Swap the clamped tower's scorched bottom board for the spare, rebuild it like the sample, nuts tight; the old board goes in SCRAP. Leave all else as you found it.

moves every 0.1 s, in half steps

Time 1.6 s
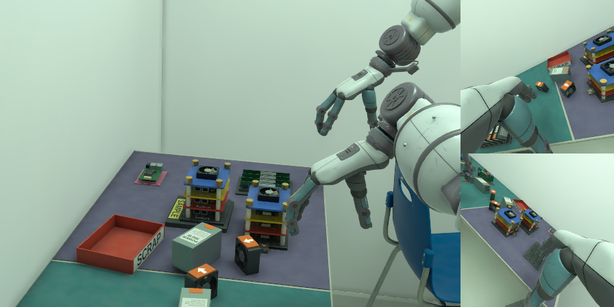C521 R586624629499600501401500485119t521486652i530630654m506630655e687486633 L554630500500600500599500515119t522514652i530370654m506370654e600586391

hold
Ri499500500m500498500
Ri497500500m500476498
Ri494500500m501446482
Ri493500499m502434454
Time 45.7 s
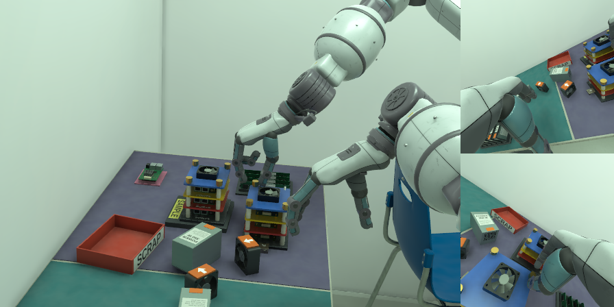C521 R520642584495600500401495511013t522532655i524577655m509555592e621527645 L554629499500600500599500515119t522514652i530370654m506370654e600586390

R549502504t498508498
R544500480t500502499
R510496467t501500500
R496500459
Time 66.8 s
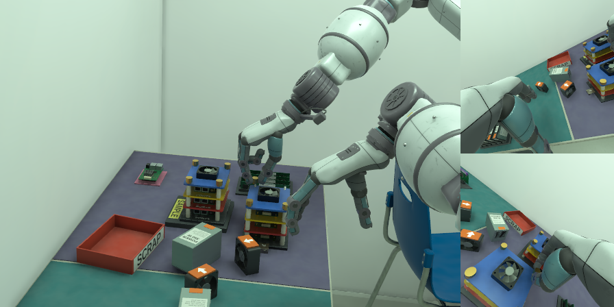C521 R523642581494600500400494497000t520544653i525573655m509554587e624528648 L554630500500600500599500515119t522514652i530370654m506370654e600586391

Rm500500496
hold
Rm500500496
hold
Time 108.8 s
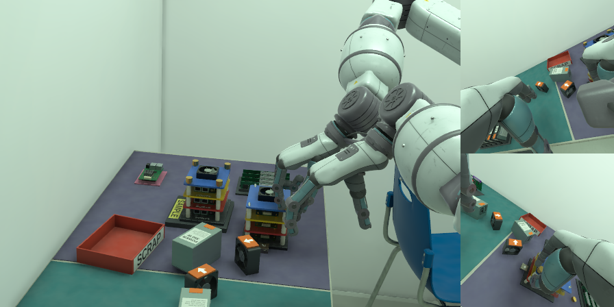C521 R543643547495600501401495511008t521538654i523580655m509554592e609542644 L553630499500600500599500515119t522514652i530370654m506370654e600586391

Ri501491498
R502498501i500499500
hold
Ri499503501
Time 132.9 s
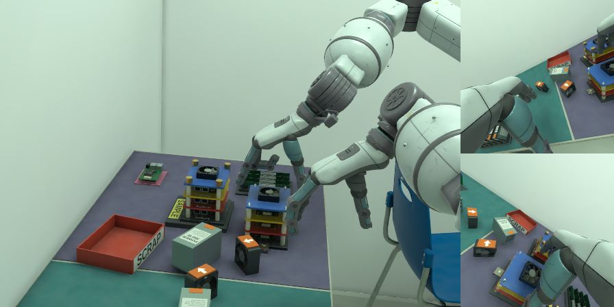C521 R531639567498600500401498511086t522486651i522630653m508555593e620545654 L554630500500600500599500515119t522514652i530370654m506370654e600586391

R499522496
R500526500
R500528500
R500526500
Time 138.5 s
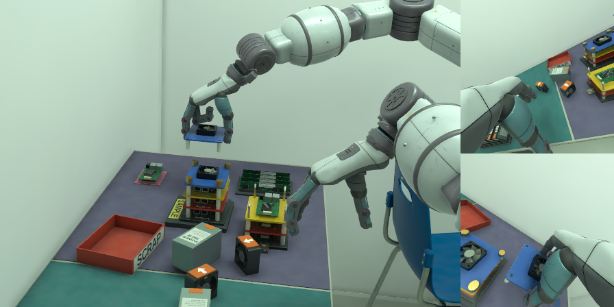C521 R490633627500600500401500511059t522503654i522611655m509555579e624552659 L554630500500600500599500515119t522514652i530370654m506370654e600586391

R466542550
R480556532
R492574514
R497588503
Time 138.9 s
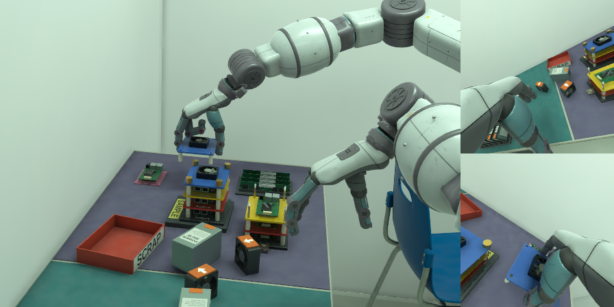C521 R486646633499600500401499511059t522503654i522611655m509555579e619556657 L554630500500600500599500515119t522514652i530370654m506370654e600586391

R500588500
R502580501
R502566501
R502552499
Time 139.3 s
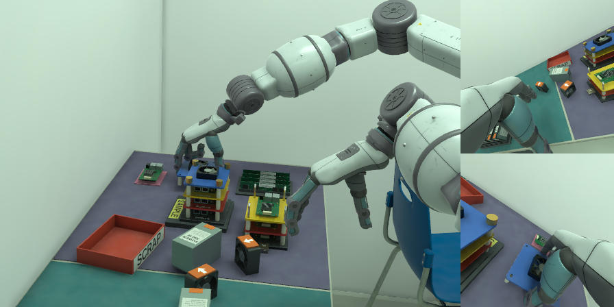C521 R485663633499600500401499511059t522503654i522611655m509555579e615560655 L554630500500600500599500515119t522514652i530370654m506370654e600586391

R501534498
R500520500
R500510500
hold
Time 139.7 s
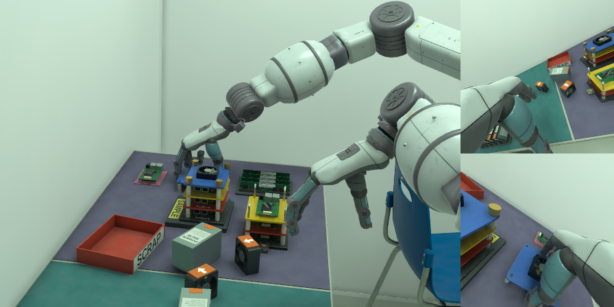C521 R485666633499600500401499511059t522504654i522611655m509555579e613562654 L554630500500600500599500515119t522514652i530370654m506370654e600586391

hold
hold
R500502500t500518500i501483500
R500500500t500503500i500497500
Rt500499500i500501500
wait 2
R499496502t500500501i500500501
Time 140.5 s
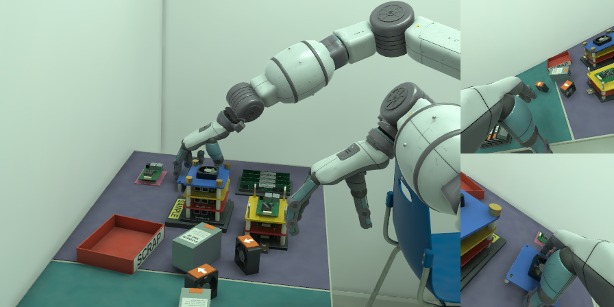C521 R486666633499600500401499511063t521501653i521614654m509555579e613562654 L554630500500600500599500515119t522514652i530370654m506370654e600586391

R500482500t500497501i500503501
R500464500t500492500i500508500m500499505
R500440500t500489498i500512498m500499509e519488512
R500422500t500489498i500511498m500499509
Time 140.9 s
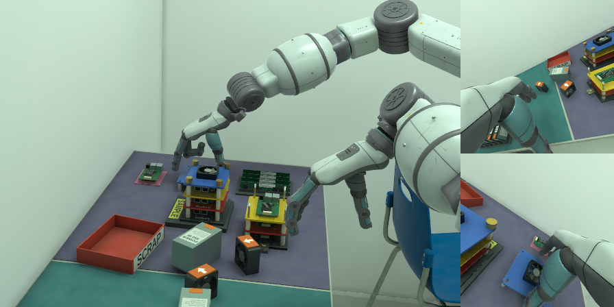C521 R485659633499600500401499511075t521493653i521622654m509554584e615560655 L554630500500600500599500515119t522514652i530370654m506370654e600586391

R501412498i500507498m500500507
R501410496m500500505
R505420489
R514434475
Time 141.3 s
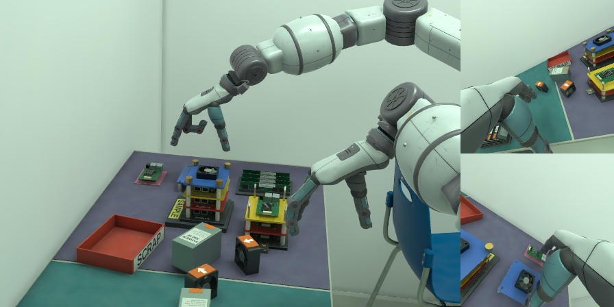C521 R487639632498600500401498511085t521486652i521629653m509554592e620555658 L554630500500600500599500515119t522514652i530370654m506370654e600586391

R531454453
R545468434
R553482420
R557492413
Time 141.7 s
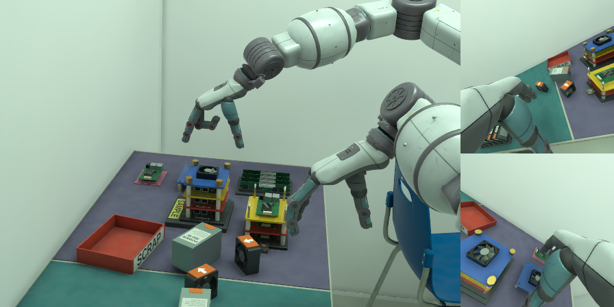C521 R496633617498600501401498512085t521486652i521629652m509554593e626551660 L554630500500600500599500515119t522514652i530370654m506370654e600586391

R560498409e516500509
R560500409e511498505
R560502409
R558500409
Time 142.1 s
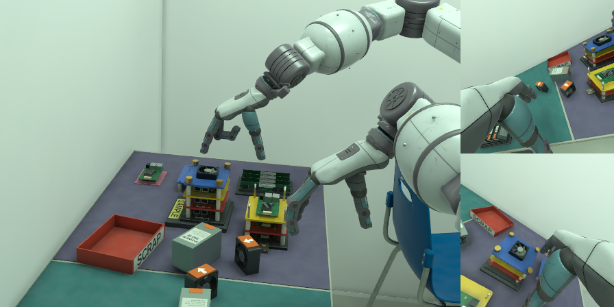C521 R508633600498600501401498512085t521486652i521629652m509554593e628550661 L554630500500600500599500515119t522514652i530370654m506370654e600586391

R560500409
R560500411
R558502411
R557508415
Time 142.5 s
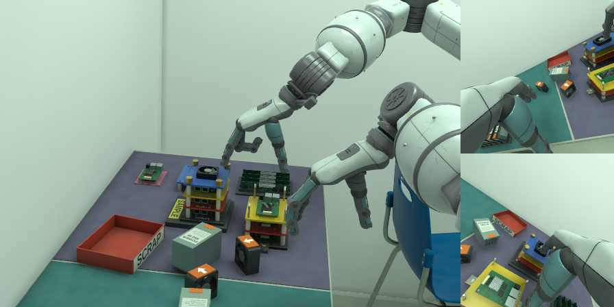C521 R522633578498600501401498512085t521486652i521629652m509554593e626546658 L554630500500600500599500515119t522514652i530370654m506370654e600586391

R549522425e474492482
R541536441
R526552462
R511564483
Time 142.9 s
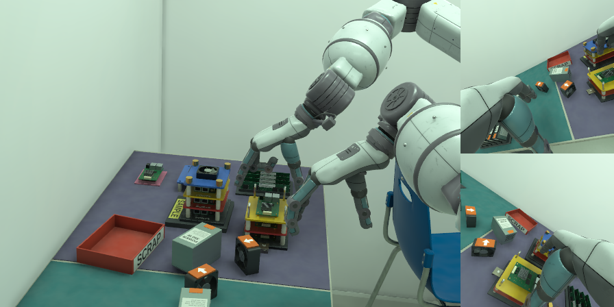C521 R530642567499600501401499512086t521486652i521629652m509554593e620545654 L554630500500600500599500515119t522514652i530370654m506370654e600586391

R504568495
R501564498
R500552500
R500538500
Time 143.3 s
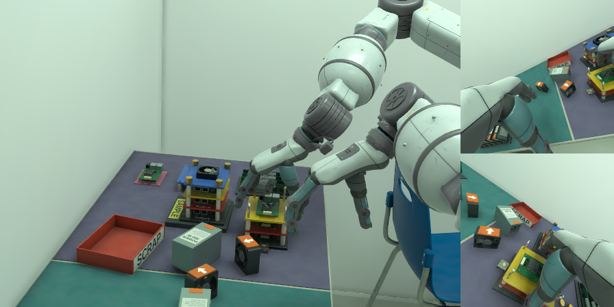C521 R530655567499600500401499511085t521486652i521629652m509554593e615549652 L554630500500600500599500515119t522514652i530370654m506370654e600586391

R502522501
R501512502
hold
hold
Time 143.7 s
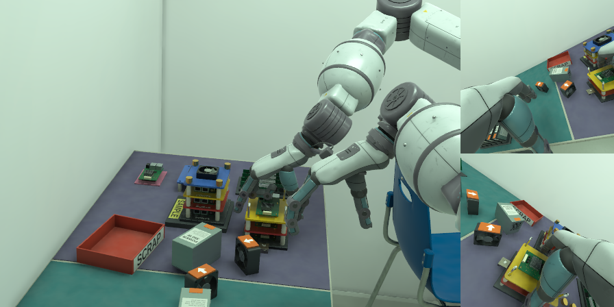C521 R530657567499600500401499511085t521486652i521629652m509554593e614551651 L554630500500600500599500515119t522514652i530370654m506370654e600586391

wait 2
Rt500506502i500493502
Rt500510502i500488502
Rt500512501i500486501
Rt500511500i500488500
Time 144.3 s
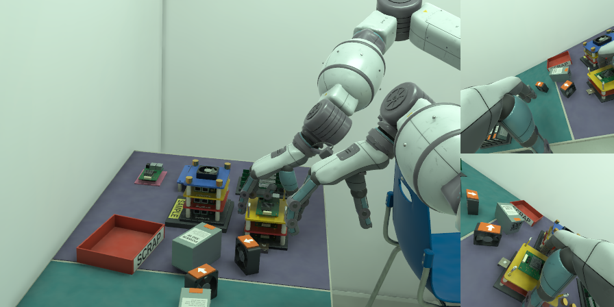C521 R530657567499600500401499511070t521495654i521617655m509554593e614551652 L554630500500600500599500515119t522514652i530370654m506370654e600586391

Rt500510499i500495500
Rt500500501i500496501
Rt500510502i501486501m500500497
Rt501521502i502474500m500499496
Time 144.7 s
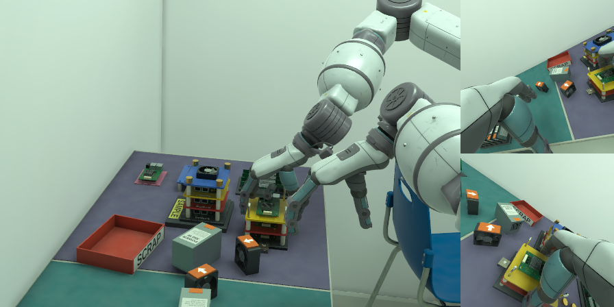C521 R530657567499600500401499511063t521500654i521612655m509554592e614551651 L554630500500600500599500515119t522514652i530370654m506370654e600586391

R501500498t501528500i502471499
Rt501529500i502470499m500500496
Rm500500496
Rm500500496
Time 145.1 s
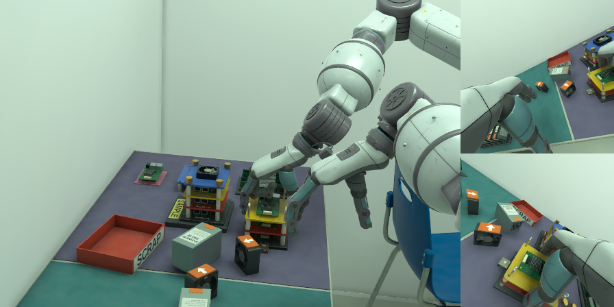C521 R530657567499600500401499511059t521502654i521610654m509554586e614551651 L554630500500600500599500515119t522514652i530370654m506370654e600586391

Rm500500496
hold
R500492500i503471499m500500496
R500482500
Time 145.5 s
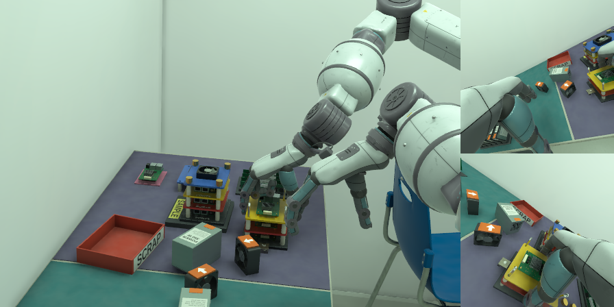C521 R530657567499600500401499511059t521502654i521610654m509554582e614550651 L554630500500600500599500515119t522514652i530370654m506370654e600586391

R500468500
R502456501m500502498
R500446500
R501444498
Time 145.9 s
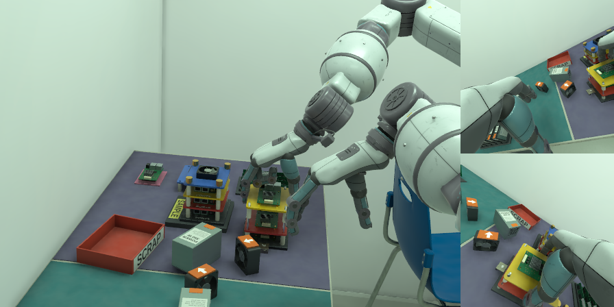C521 R530648567499600500401499511060t521502654i522610655m509555579e617547653 L554630500500600500599500515119t522514652i530370654m506370654e600586391

R501444498
R500446500
R500464500
hold
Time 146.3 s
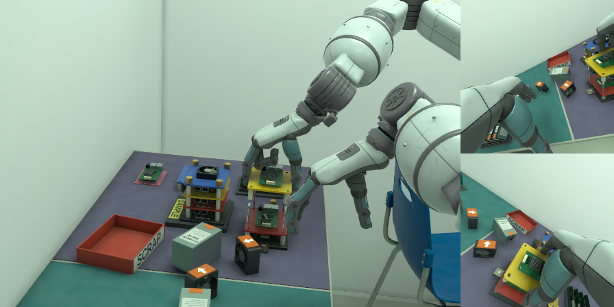C521 R530638567499600500401499511060t521502654i522610655m509555579e620543654 L554630500500600500599500515119t522514652i530370654m506370654e600586391

R498498499
R498500499
hold
hold
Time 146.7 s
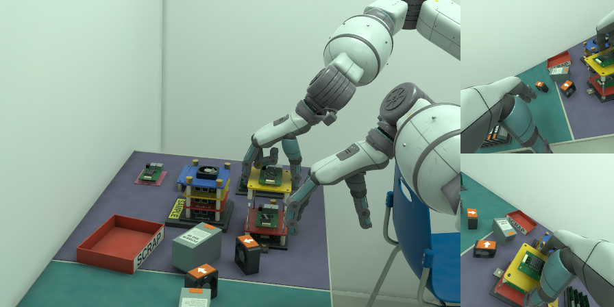C521 R530638567499600500401499511060t521502654i522610655m509555579e620543653 L554630500500600500599500515119t522514652i530370654m506370654e600586391

R495480509
R486464519e519502514
R473464542
R460476563
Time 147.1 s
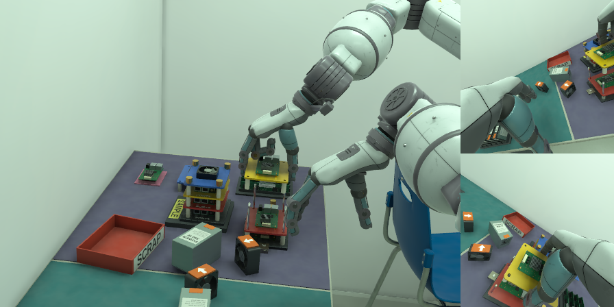C521 R527632571499600500401499511060t521502654i522610655m509555579e624544656 L554630499500600500599500515119t522514652i530370654m506370654e600586391

R447486578
R441494585
R440498589
R442500591
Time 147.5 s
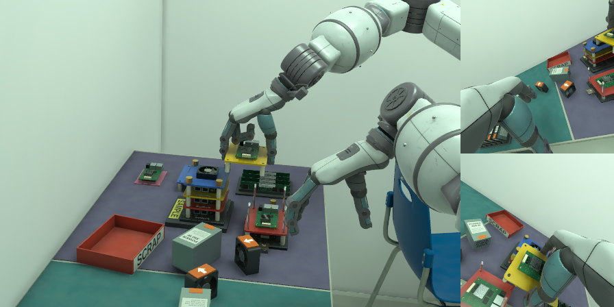C521 R515630589499600500401499511060t521502654i522610655m509555579e628547660 L554630500500600500599500515119t522514652i530370654m506370654e600586391

R442500591
R440500589
R440502589
R440502589e492514500
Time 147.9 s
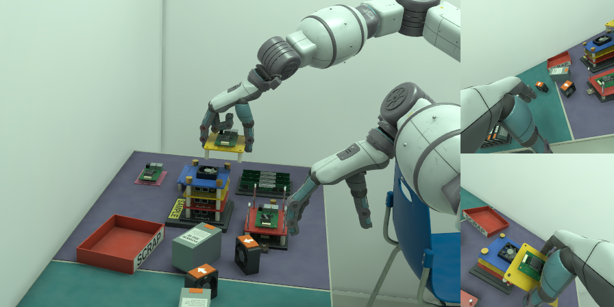C521 R502630609499600500401499511060t521502654i522610655m509555579e628549660 L554630500500600500599500515119t522514652i530370654m506370654e600586391

R442504589
R443506587
R447516578
R455530566
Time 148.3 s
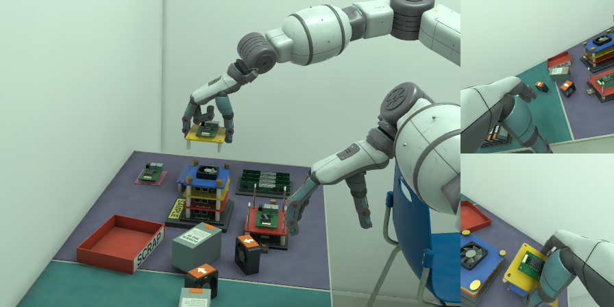C521 R490632627499600500401499511060t521502654i522610655m509555579e624552659 L554630500500600500599500515119t522514652i530370654m506370654e600586391

R472548546
R484560525
R495564509
R499562502
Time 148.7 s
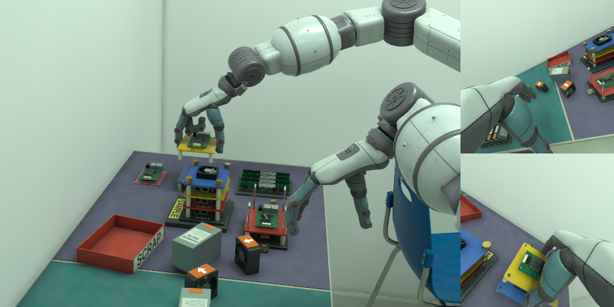C521 R485644634499600500401499511060t521502654i522610655m509555579e619555657 L554630500500600500599500515119t522514652i530370654m506370654e600586391

R502550499
R500536500
R500522500
R500510500
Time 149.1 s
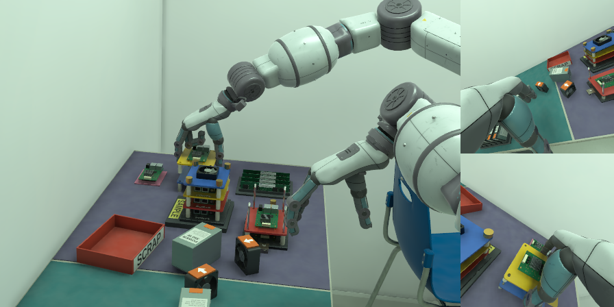C521 R485653634499600500401499511060t521502654i522610655m509555579e617558656 L554630500500600500599500515119t522514652i530370654m506370654e600586391

hold
hold
R502508501500502500500
R503518505
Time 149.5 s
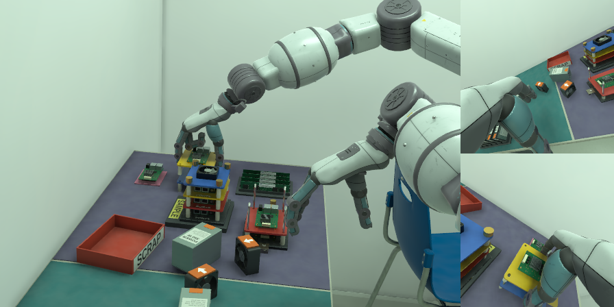C521 R486654634499600500401499512060t521502654i522610655m509555579e617558656 L554630500500600500599500515119t522514652i530370654m506370654e600586391

R503524505500502500500
R501522504
R499516502
R500510500
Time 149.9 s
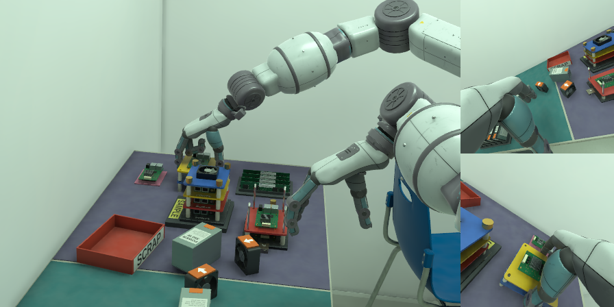C521 R486659635499600500401499513060t521502654i522610655m509555579e616559655 L554630500500600500599500515119t522514652i530370654m506370654e600586391

hold
R502504501
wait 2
R500502500t501521500i501478500
R500500500t500507501i500492501
Rt500499500i500500501
Ri501500500
R500498500i501500500
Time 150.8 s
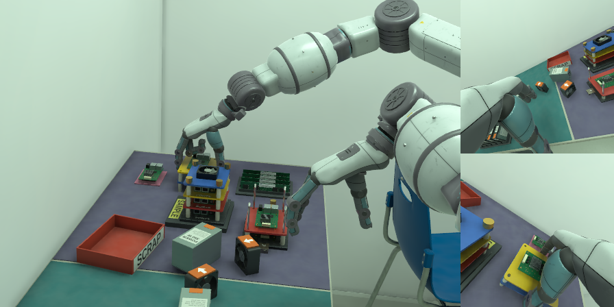C521 R486659634499600500401499513064t521499654i522613655m509555579e616559655 L554630500500600500599500515119t522514652i530370654m506370654e600586391

R500496500t500500501
R500482500t500498501i500502500
R500464500t500493500i499508500m500499504
R498440499t501488497i500513499m500498508
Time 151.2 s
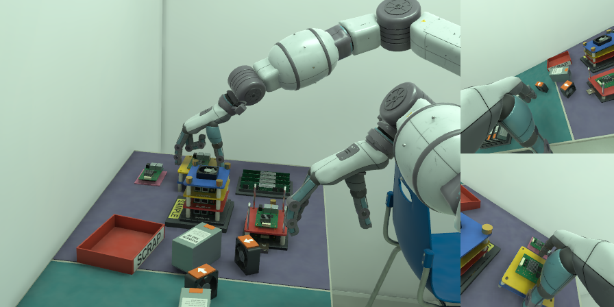C521 R486653634499600500401499513073t521494654i521619655m509555581e617558656 L554630500500600500599500515119t522514652i530370654m506370654e600586391

R501424498t500490497i500514497m500498509
R504420493t500495498i500508498m500500508
R508428486m500501506e522486511
R520442466
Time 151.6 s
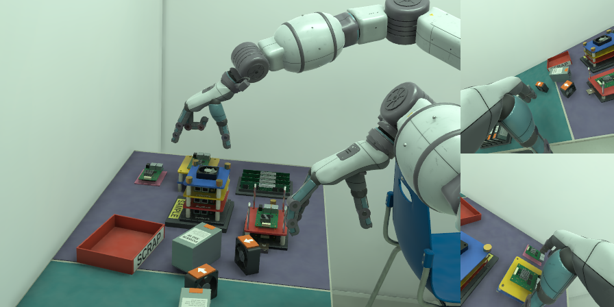C521 R487637632498600500401498513085t521487652i521630652m509554591e621554658 L554630500500600500599500515119t522514652i530370654m506370654e600586391

R535458446m500501502
R547474426
R555488412
R559496407m500500501
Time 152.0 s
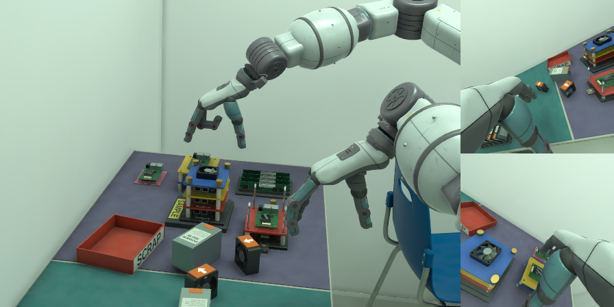C521 R498633616498600501401498513085t521487651i521630652m509555592e627551660 L554630500500600500599500515119t522514652i530370654m506370654e600586391

R559500407
R558502409499498498500
R558500409
R559500407e499492498
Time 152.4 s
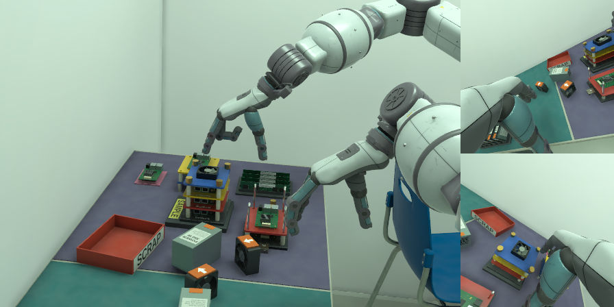C521 R511633596498600500401498512085t521487651i521630652m509555593e628549660 L554630500500600500599500515119t522514652i530370654m506370654e600586391

R559500407500498500500
R558502409
R558504411
R554514418
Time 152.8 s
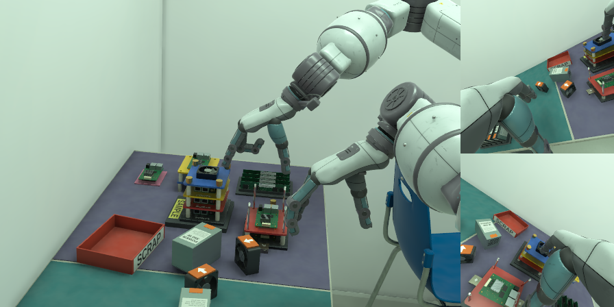C521 R524633577498600501401498512085t521487651i521630652m509555593e625546658 L554630500500600500599500515119t522514652i530370654m506370654e600586391

R546526428499498498500
R532544449
R519558470
R510574488
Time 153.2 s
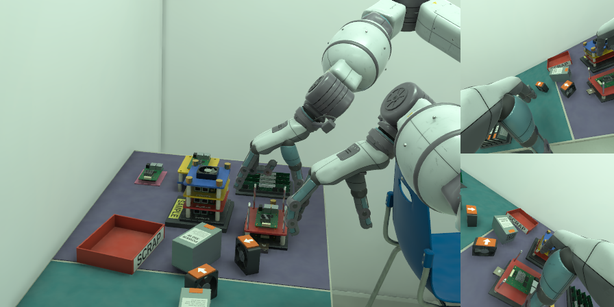C521 R530644567499600500401499511085t521487651i521630652m509555593e619545653 L554630500500600500599500515119t522514652i530370654m506370654e600586391

R503584497
R500580500500500500500e471538491
R500570500e478532496
R499554502e483524495
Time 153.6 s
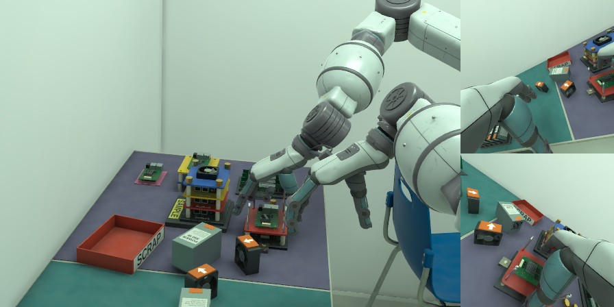C521 R530660567499600500401499511085t521487651i521630652m509555593e613551651 L554630500500600500599500515119t522514652i530370654m506370654e600586391

R501538502
R500522500
R500512500
hold
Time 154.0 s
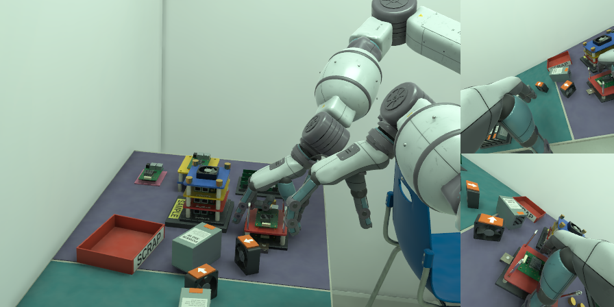C521 R530664567499600500401499511085t521487651i521630652m509555593e611554650 L554630500500600500599500515119t522514652i530370654m506370654e600586391

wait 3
Rt500506502i500492502
Rt500511502i500488502
Rt500513502i500487502
Rt500513500i500489500
